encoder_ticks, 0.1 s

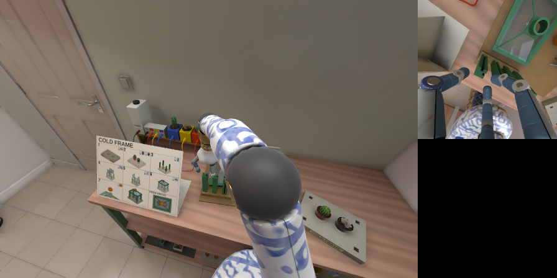R joints -59 24 -29 94 13 65 112, 432 280 184, 0 0 -100, 7 -100 0, 34, tips 0 -45 147, 14 8 147, -13 8 147. Torso joints 508. Base. Camera 22 173 723, 74 19 -64, 25 -97 0
1377,2325,1718,3121,2196,2786,3325,34,0,-45,147,14,8,147,-13,8,147,508,0,0,2048

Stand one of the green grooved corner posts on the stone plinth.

1381,2334,1721,3133,2201,2767,3320,35,0,-45,147,14,8,147,-13,7,147,508,0,0,2048
